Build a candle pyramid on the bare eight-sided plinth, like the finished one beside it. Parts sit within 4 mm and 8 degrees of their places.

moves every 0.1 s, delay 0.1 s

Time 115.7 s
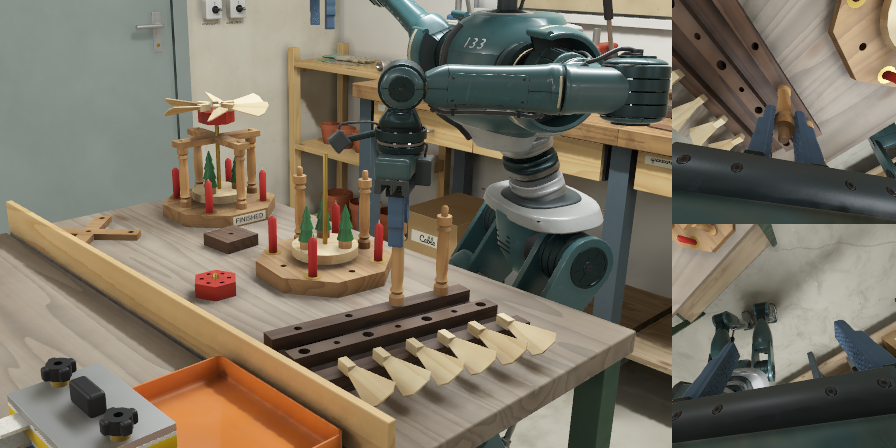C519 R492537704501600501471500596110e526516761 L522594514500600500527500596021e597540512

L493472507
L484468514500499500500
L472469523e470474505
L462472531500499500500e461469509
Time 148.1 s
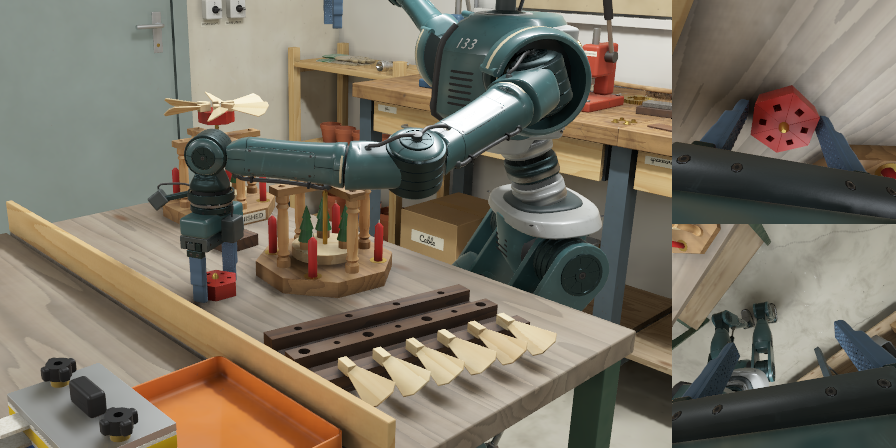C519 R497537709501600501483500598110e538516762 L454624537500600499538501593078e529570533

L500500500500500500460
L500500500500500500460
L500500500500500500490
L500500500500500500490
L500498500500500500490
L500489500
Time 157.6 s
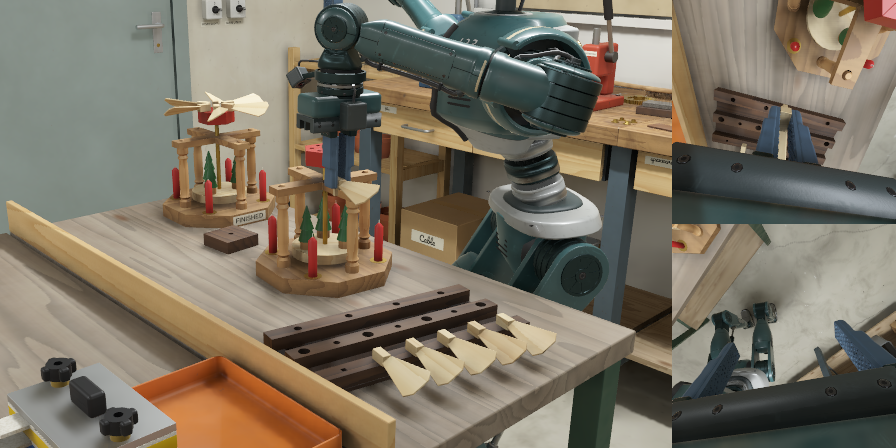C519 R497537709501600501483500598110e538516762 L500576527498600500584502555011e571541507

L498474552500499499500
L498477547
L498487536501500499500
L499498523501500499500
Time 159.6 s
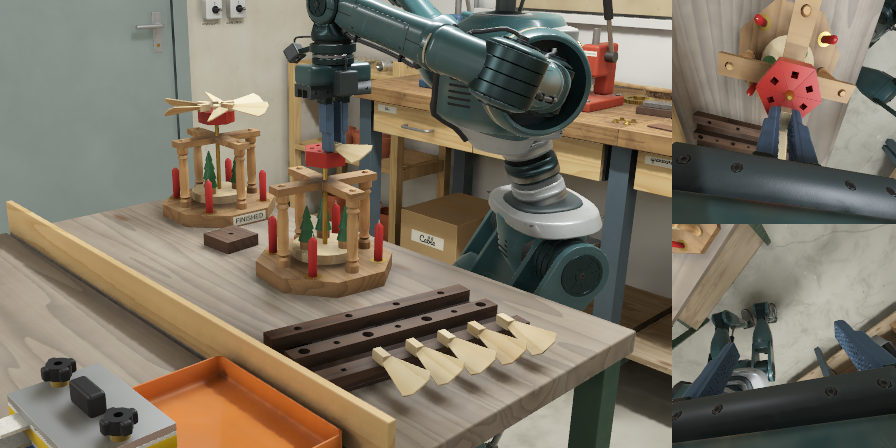C519 R497537709501600501483500598110e538516762 L498571555501600498583500556011e556535512

hold
hold
hold
L500498500
L500487499
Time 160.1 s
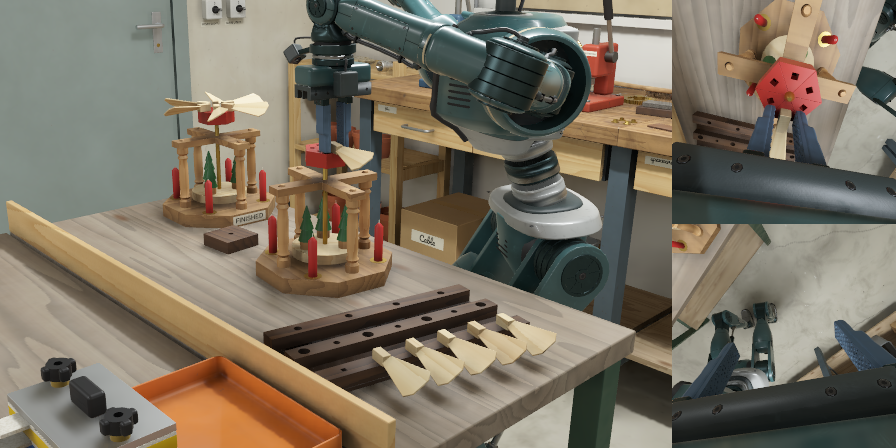C519 R497537709501600501483500598110e538516762 L498572555501600498583500556022e556535512

L501476495
L503477479
L507486461500501500500
L509503448501501501500
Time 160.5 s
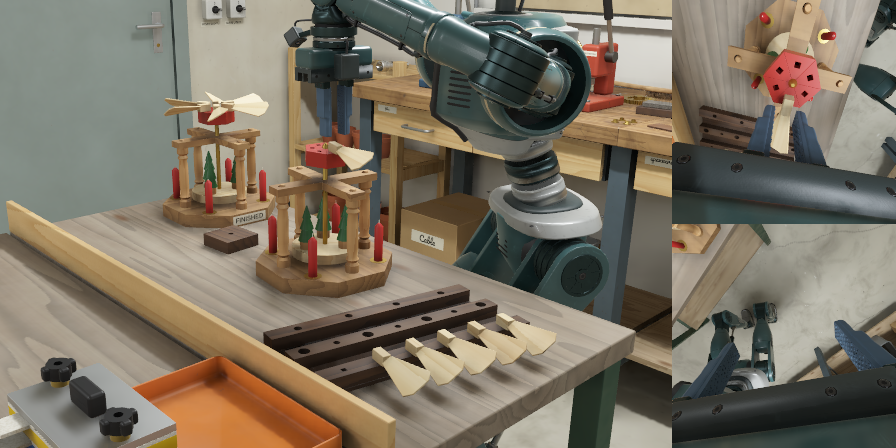C519 R497537709501600501483500598110e538516762 L499563549501600498583500556022e560534511

L510518443
L510526441500501501500
L510527441500501501503
L510527440501501501500
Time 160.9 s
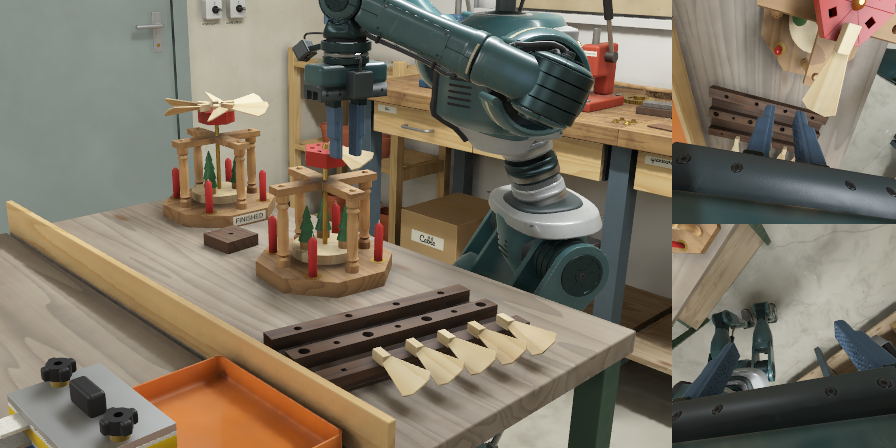C519 R497537709501600501483500598110e538516762 L504571525500600499584501554022e574542507

L510526441501501501500
L510525441500501501500
L510525441500501501500
L510526441500501501500
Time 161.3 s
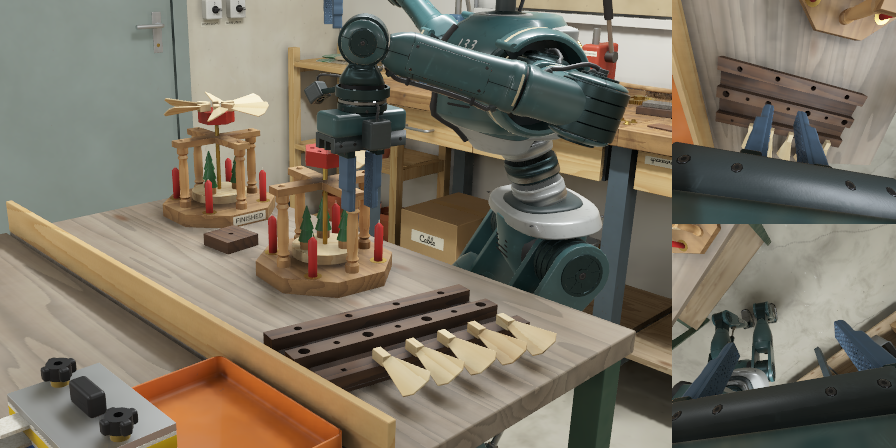C519 R497537709501600501483500598110e538516762 L508581502499600500585501553025e582545506

L509528443500501501500
L508534449500501501500
L506540458500501501500e496502501
L503539474500501501500e496502501
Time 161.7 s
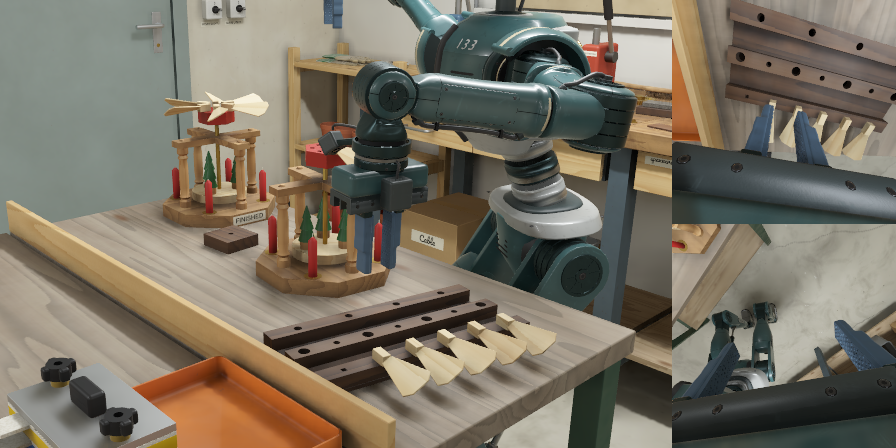C519 R497537709501600501483500598110e538516762 L514596475498600501585501552025e583548506

L500534489e497503500
L499522498e499503500
L499511500e499501500
L499504500
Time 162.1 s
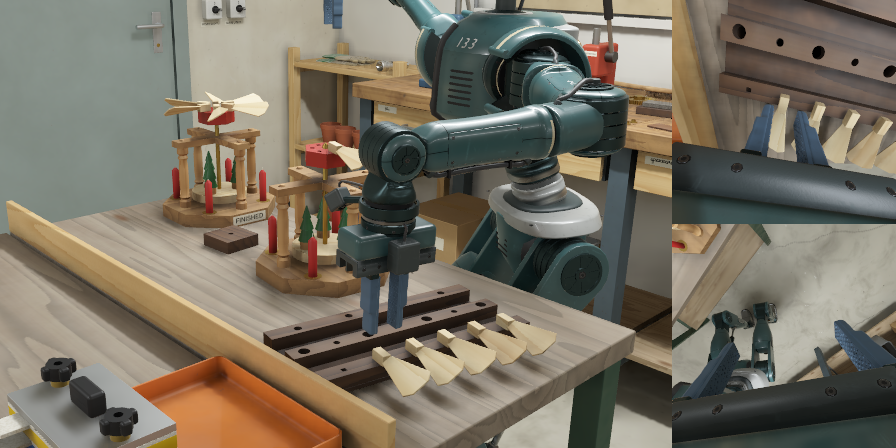C519 R497537709501600501483500598110e538516762 L515607470498600501586502551025e582549506

hold
hold
hold
L500511500
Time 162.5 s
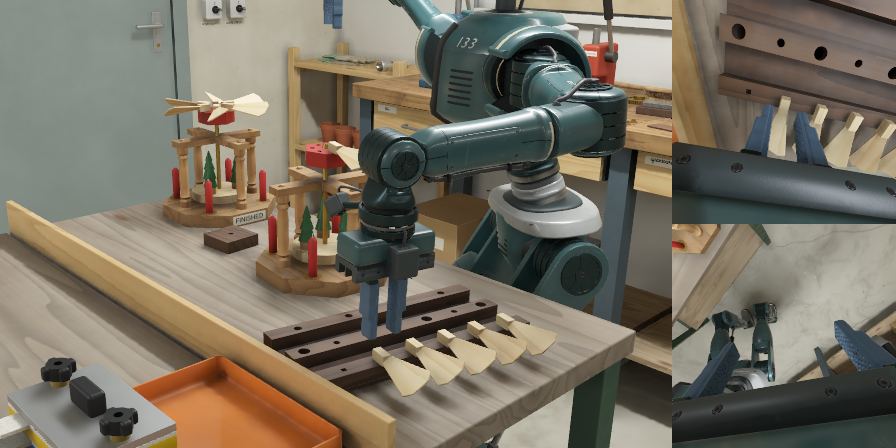C519 R497537709501600501483500598110e538516762 L515609470497600501586502551025e582549506

L500521500
L500522500
L500517500
L500510501
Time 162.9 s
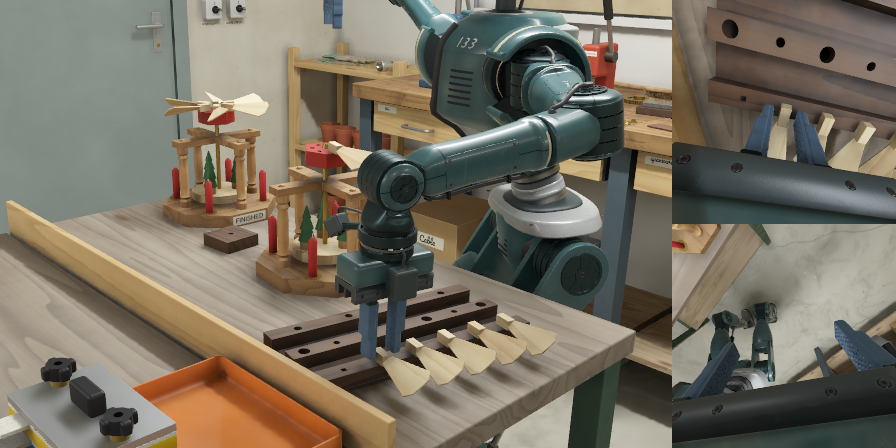C519 R497537709501600501483500598110e538516762 L515617470497600501586502551025e581550506

L500503500500500500475
L500500500
hold
hold
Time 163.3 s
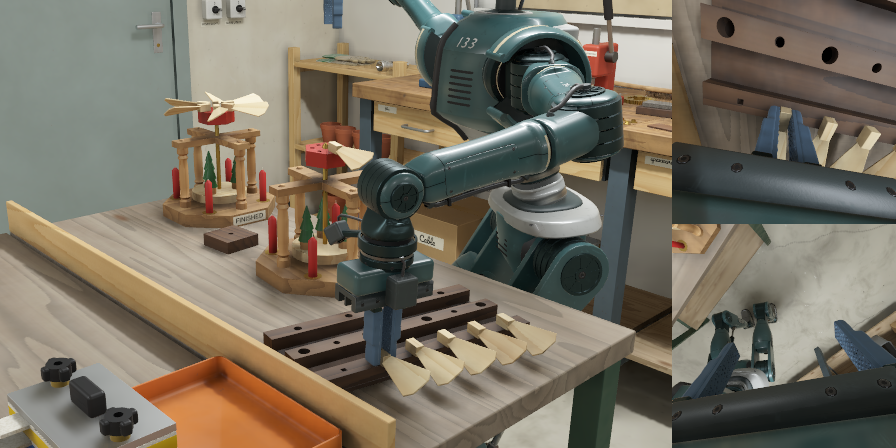C519 R497537709501600501483500598110e538516762 L515618470497600501586502551012e581550506

L500498500
L500489500
L500477501
L499464503500498500500
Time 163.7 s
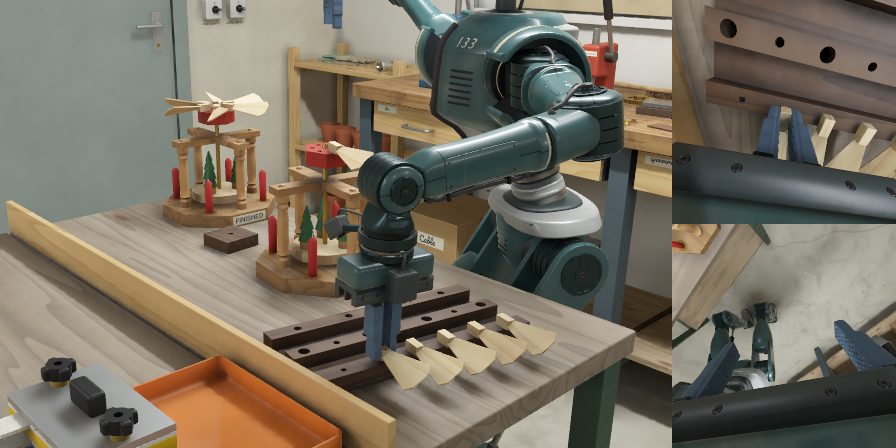C519 R497537709501600501483500598110e538516762 L515615470497600501586502551011e581550506

L499454508500494500500
L496451521500487500500
L494454534500478499500
L493461546500470499500
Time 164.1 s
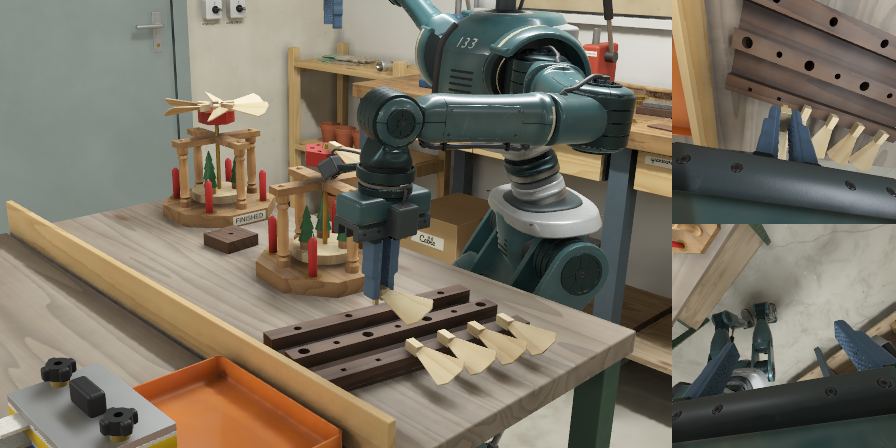C519 R497537709501600501483500598110e538516762 L513595477497600500578503563011e584547506

L492469553501465499500
L491474556501464499500
L490475558501463499500
L491475558501462499500e485491502
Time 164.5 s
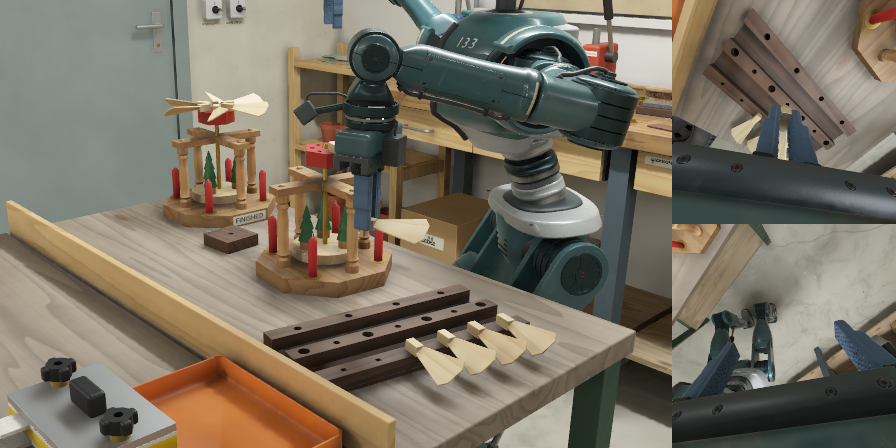C519 R497537709501600501483499598110e538516762 L509582499498600499537502593011e584546506

L491474558501462499500e481488502
L491474557501463500500e477487503
L491475558501463500500e472486505
L491474558501462499500e469483507
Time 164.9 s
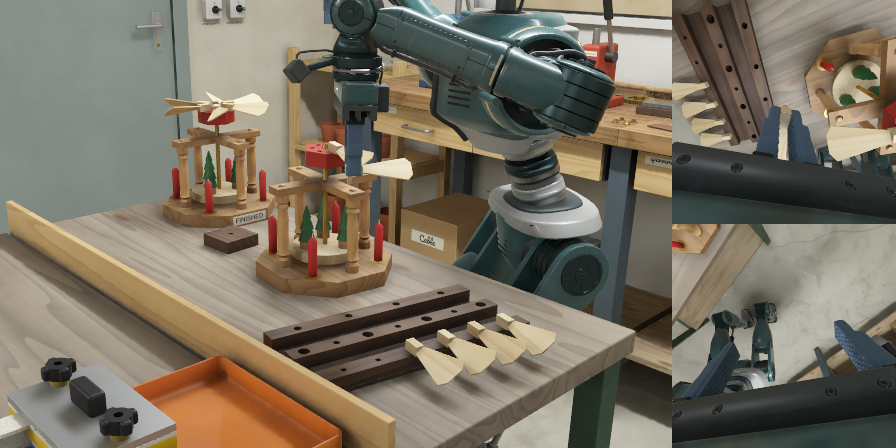C519 R497537709501600501483499598110e538516762 L504569527498600499476501597011e573540507

L490474558502462499500e466481510
L490475557502463500500e466479513
L491477556501463500500e468472517
L492486554501465499500e472472518
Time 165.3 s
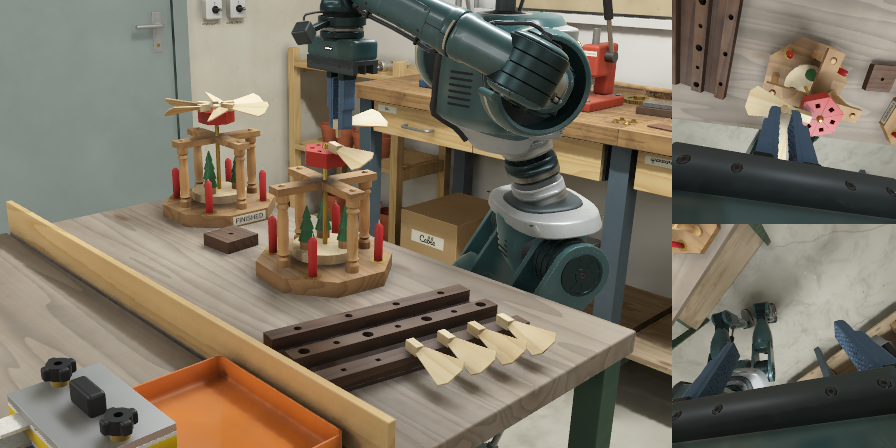C519 R497537709501600501483499598110e538516762 L500559549499600500434499575011e561533511

L493498548501468499500
L495514530501479500500
L497525512501491500500
L499522502501497500500
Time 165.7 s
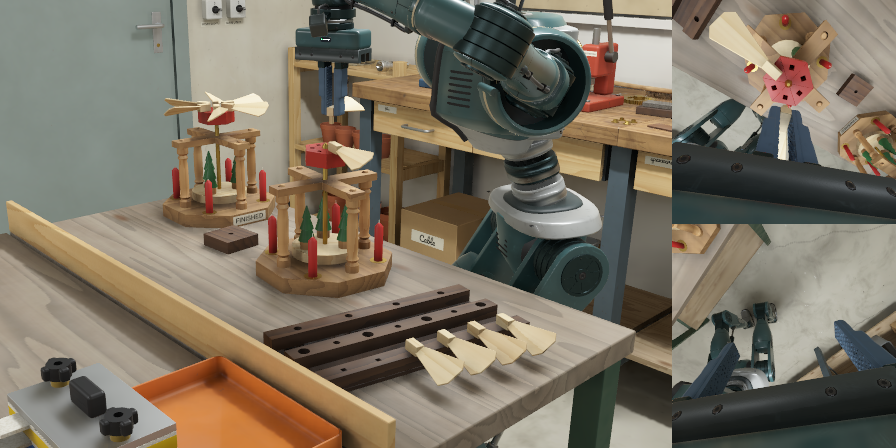C519 R497537709501600501483500598110e538516762 L498561566500600500411500545011e551525517

L500512500
L500504500
hold
hold
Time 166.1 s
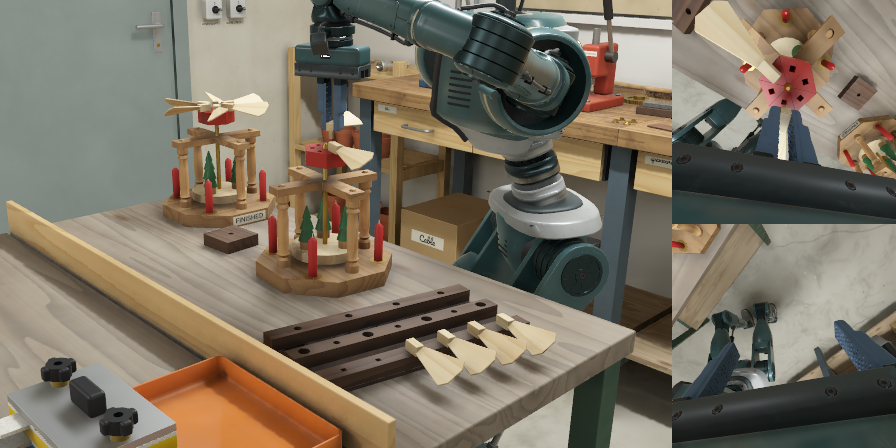C519 R497537709501600501483500598110e538516762 L497565566500600501410499544011e551528516

L501504499
L501507499
L500507499
L500504500
L500503501
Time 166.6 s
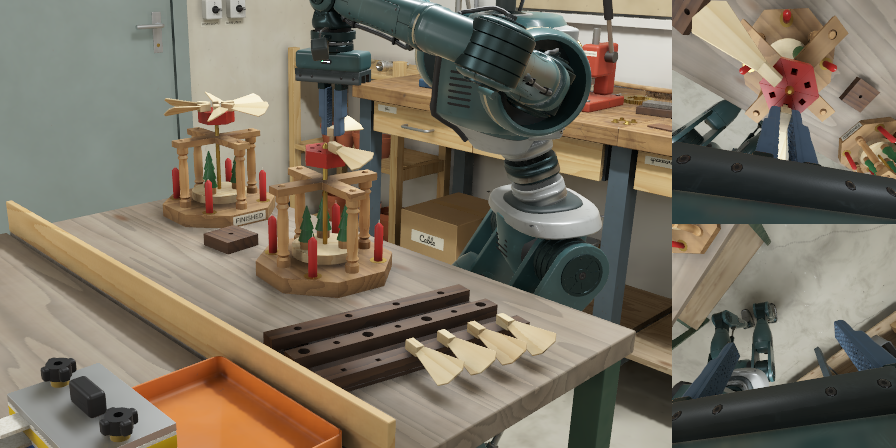C519 R497537709501600501483500598110e538516762 L498568566500600501410500544011e552529516

L500504500
L500507500
L500510500
L500507500
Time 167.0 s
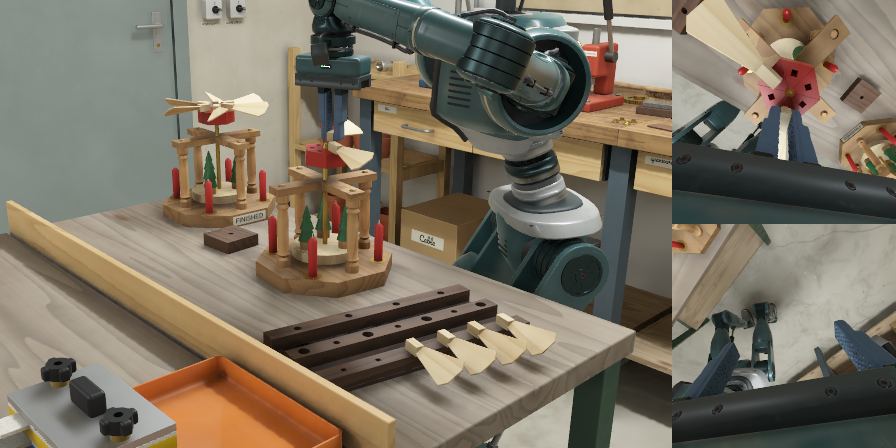C519 R497537709501600501483500598110e538516762 L498570566500600501410499544011e552530515

L500503500
hold
hold
L500501500500500500511
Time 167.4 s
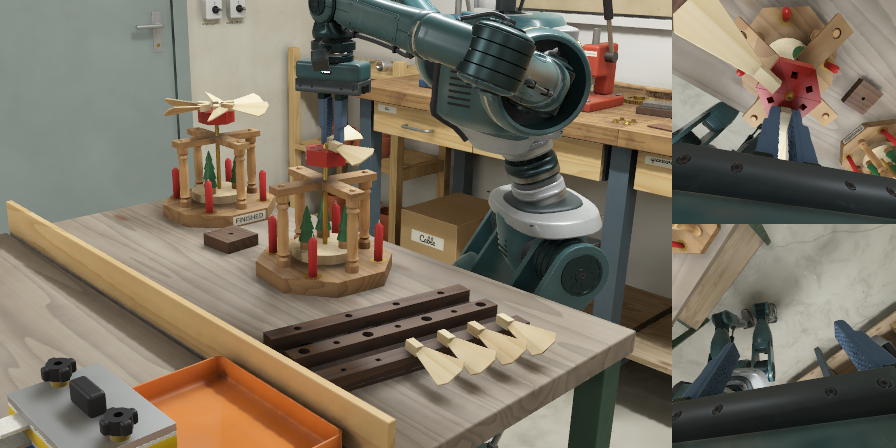C519 R497537709501600501483500598110e538516762 L498571566500600501410499544011e552530515

hold
hold
hold
L500493500
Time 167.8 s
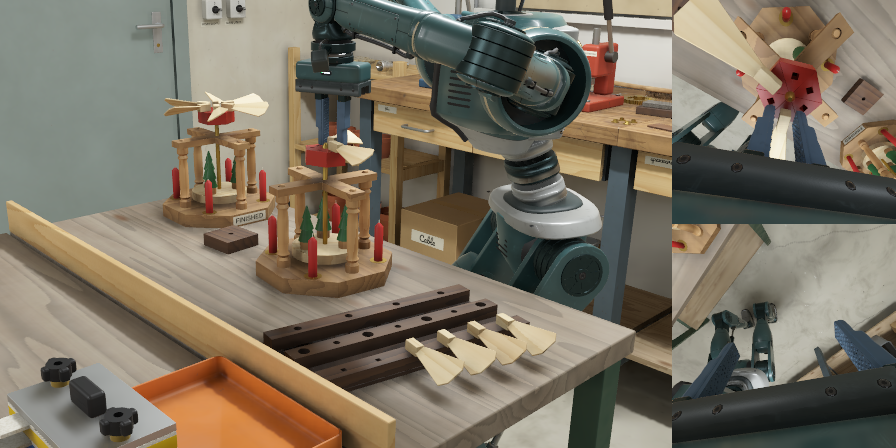C519 R497537709501600501483500598110e538516762 L498572566500600501410499544022e552530515

L500481499
L502470492500498500500
L506463479500493500500
L511474463500488500500
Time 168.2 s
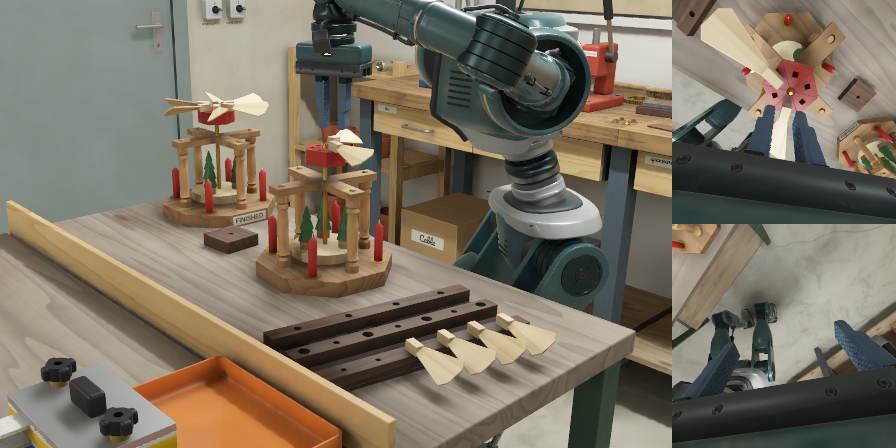C519 R497537709501600501483500598110e538516762 L498562564500600501409499542022e552528516

L515498451501484500500e535510484
L516518444501482500500
L516525444500482500500
L516527444500482500500
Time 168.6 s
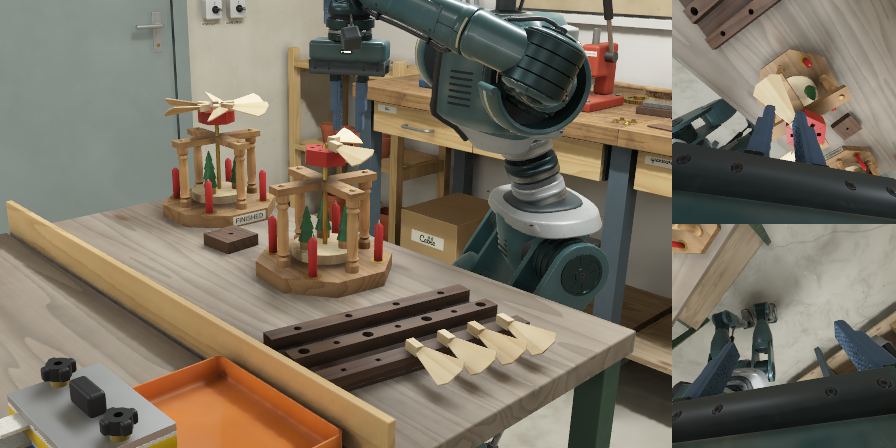C519 R497537709501600501483500598110e538516762 L505563543499600502402499519022e566532510

L516527444500482500500
L516527444500482500503
L516527444500482500500
L516527445500483500500
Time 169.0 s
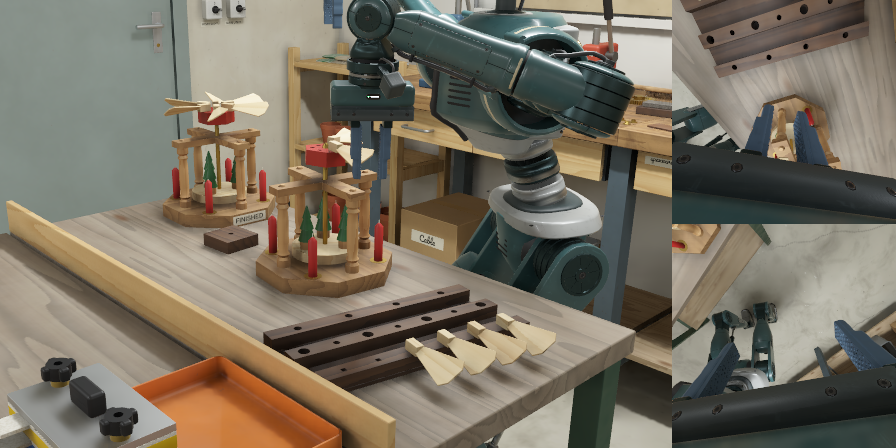C519 R497537709501600501483500598110e538516762 L512574518499600502400499492025e582542506

L516527444500482500500
L516527444500482500500
L516527444500482500500
L514531449500484501500
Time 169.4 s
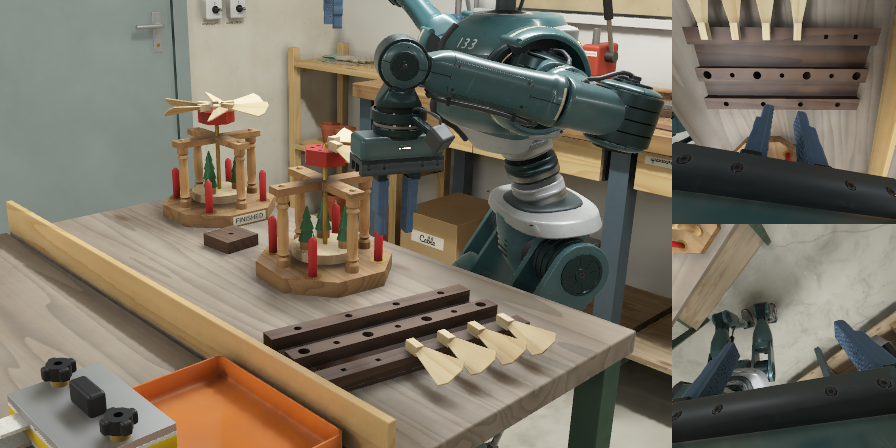C519 R497537709501600501483500598110e538516762 L520586494499600502406499466025e592547506

L512538457499486501500
L508540469499490500500
L504537484499495500500
L500528495
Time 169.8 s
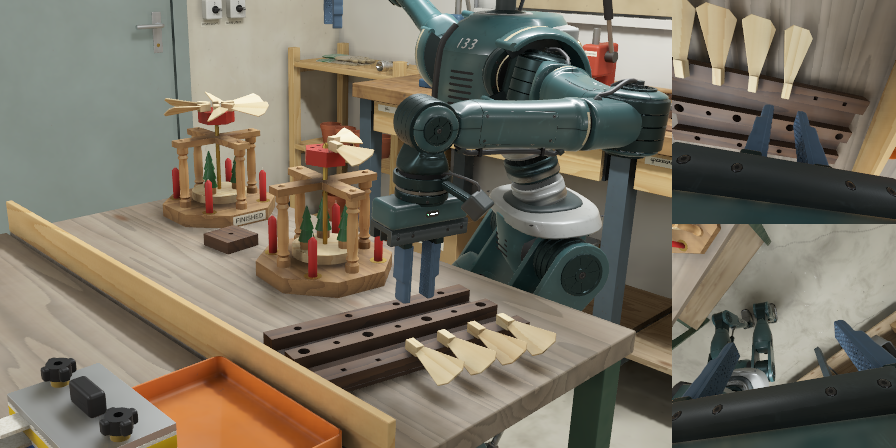C519 R497537709501600501483500598110e538516762 L525602477498600502414499449025e595549507

L500516499
L499507500
hold
hold
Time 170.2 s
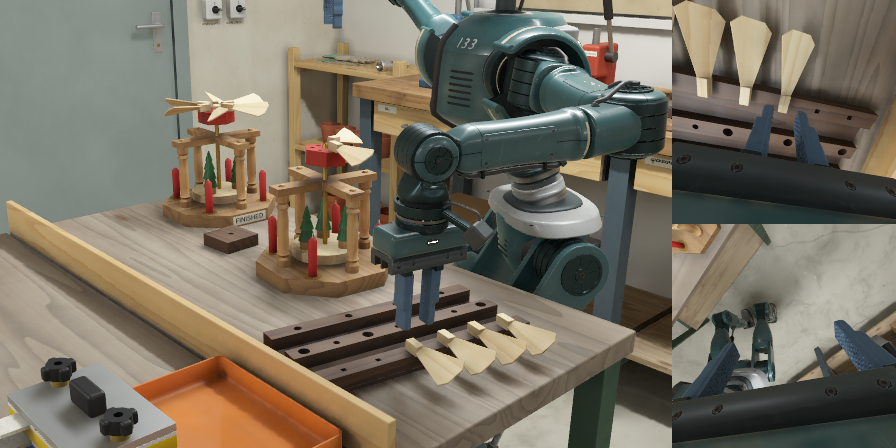C519 R497537709501600501483500598110e538516762 L525609477498600501414499449025e595549507

hold
L500510500
L500520500
L500523500
L500517500
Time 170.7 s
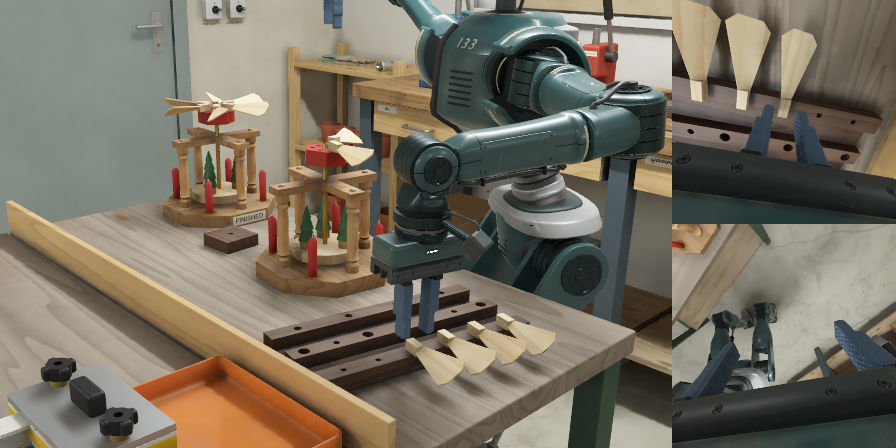C519 R497537709501600501483500598110e538516762 L525613477498600501414499449025e595549507

L500510500
L500503500500499501475
hold
L500500500500500500500
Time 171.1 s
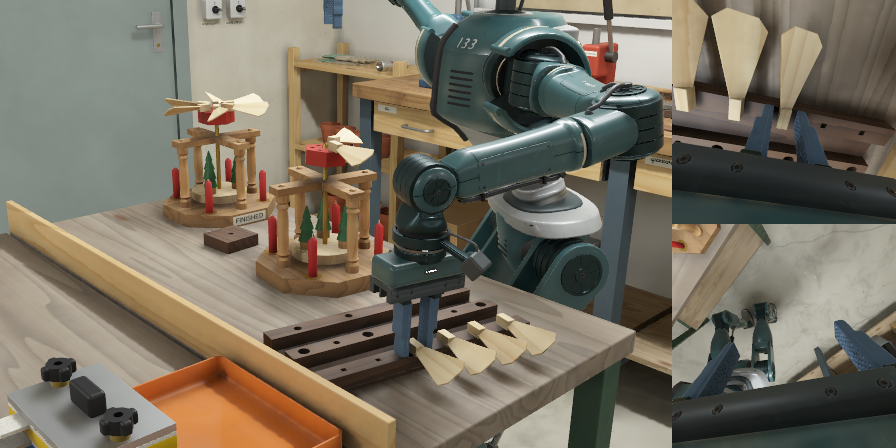C519 R497537709501600501483500598110e538516762 L525618477497600501414498449025e594550506

hold
hold
hold
L500498500
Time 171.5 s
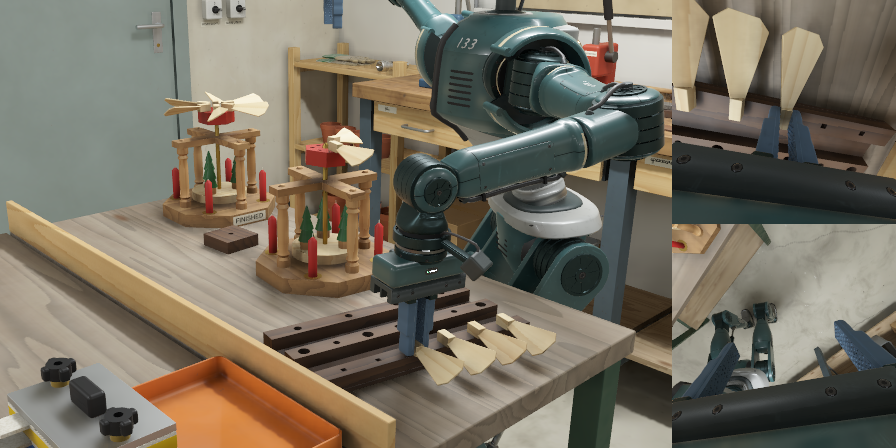C519 R497537709501600501483500598110e538516762 L525618477498600501414498449011e594550507

L500489500
L499477501
L498464505500504500500
L495457513500509500500
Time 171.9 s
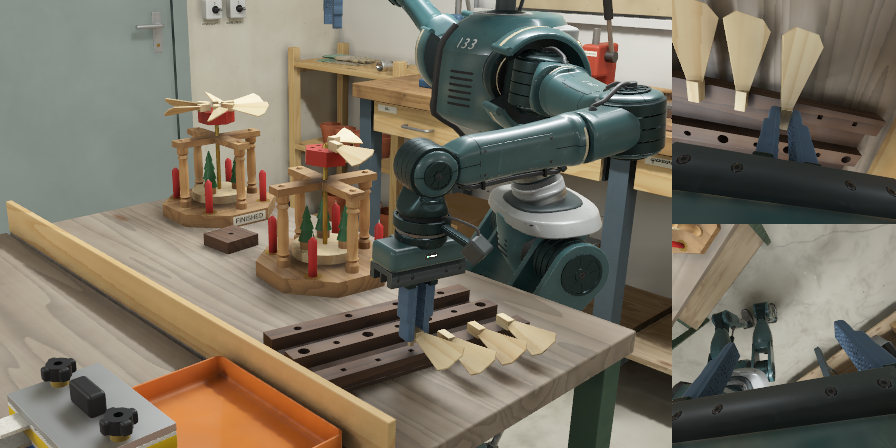C519 R497537709501600501483500598110e538516762 L525611477497600501414498449011e595549507

L489459528500519500500
L482464542500530499500
L479469550499536499500
L478472553500537499500
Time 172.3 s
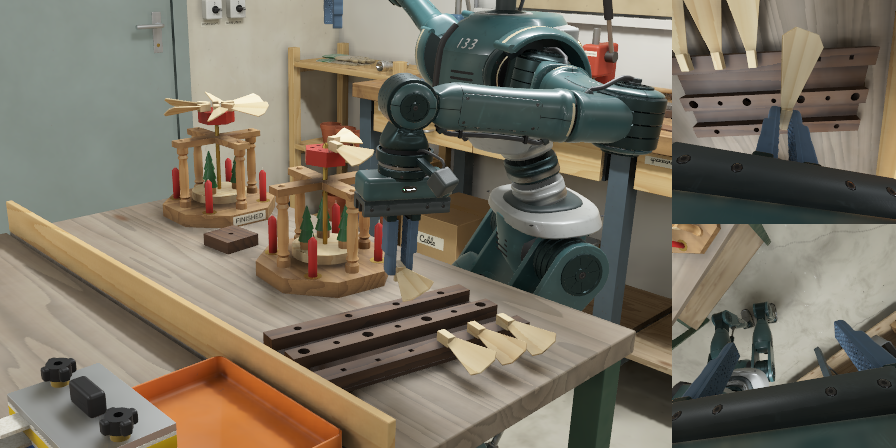C519 R497537709501600501483500598110e538516762 L519594491498600501402499481011e594548506

L478473554500538500500
L478472553500538500500
L478472553500537500500e469486502
L478473553500537500500
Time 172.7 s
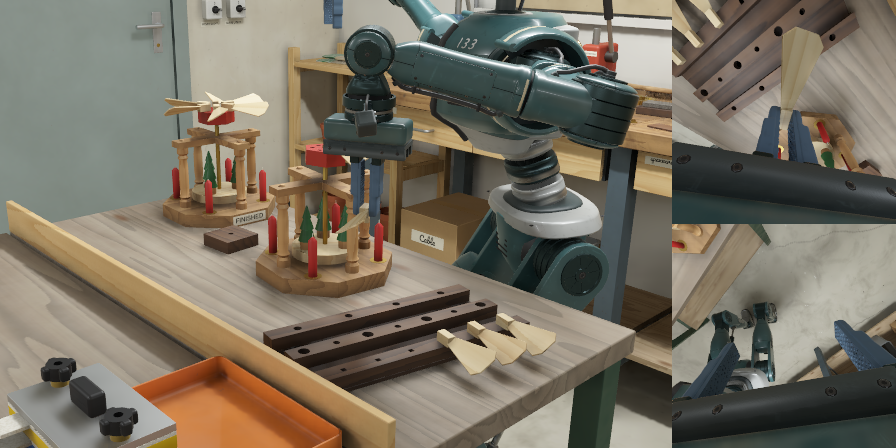C519 R497537709501600501483499598110e538516762 L509582514499600501407499537011e584546506

L478472552500537500500
L478472553500537500500
L477472553500537500500
L478473552500537500500
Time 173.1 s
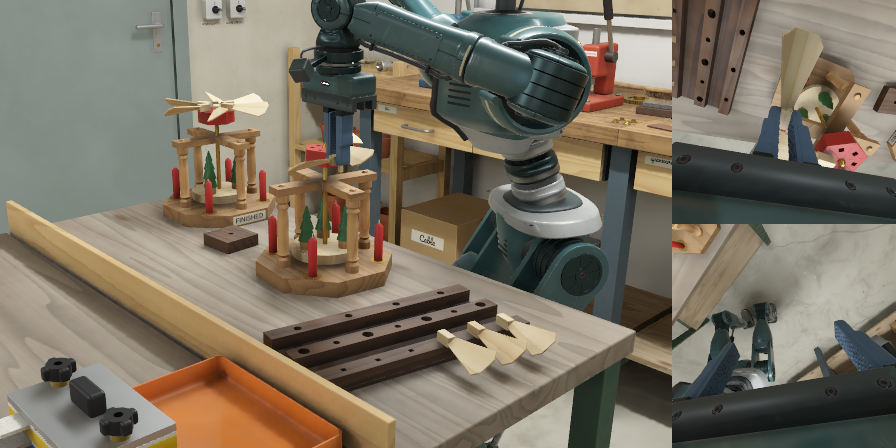C519 R497537709501600501483499598110e538516762 L498568540500600501446499584011e563537510

L479474551500536501500e460477520
L480479546500532501500e468476520
L486496532500522501500e480485514
L493513517500512500500
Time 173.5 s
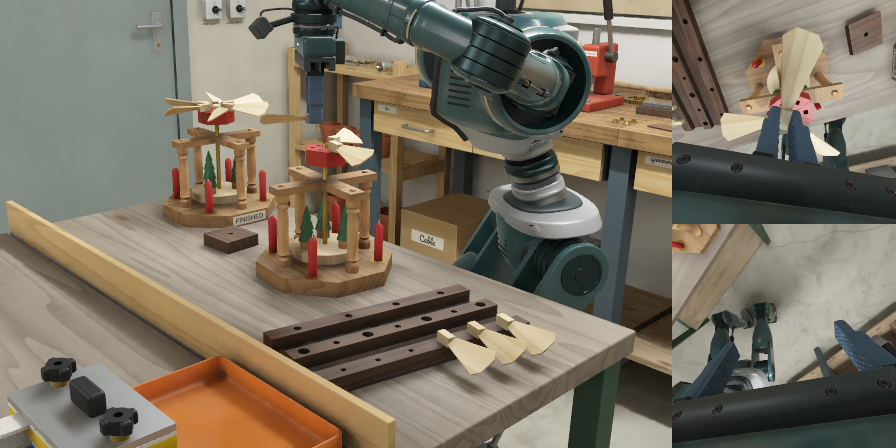C519 R497537709501600501483500598110e538516762 L490560558500600500487500599011e550529516

L498516505
L499511500
hold
L500502500500500500500
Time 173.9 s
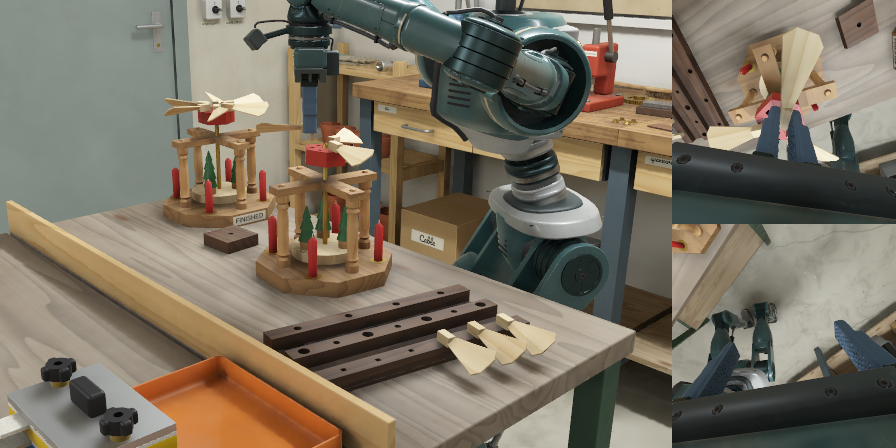C519 R497537709501600501483500598110e538516762 L489565560500600500493500600011e548530517

hold
hold
L500504500
L500508500499500500500
L500507500
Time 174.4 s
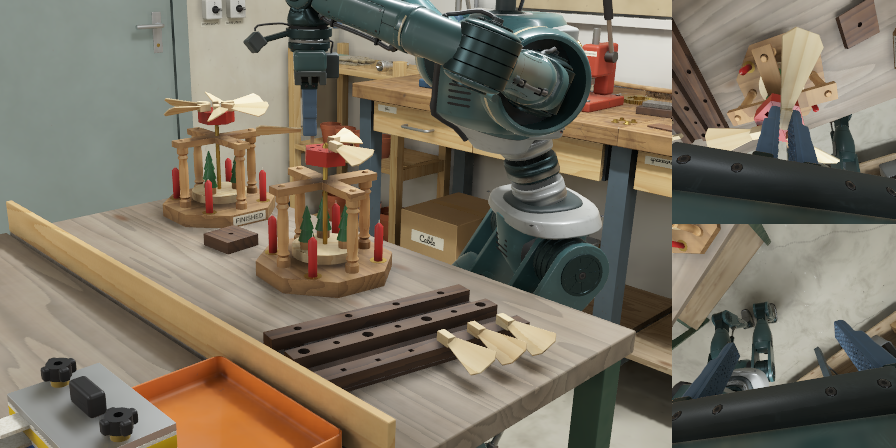C519 R497537709501600501483500598110e538516762 L489567560500600500493500600011e548530517

L500504500
L500503500
L500504500
L500507500
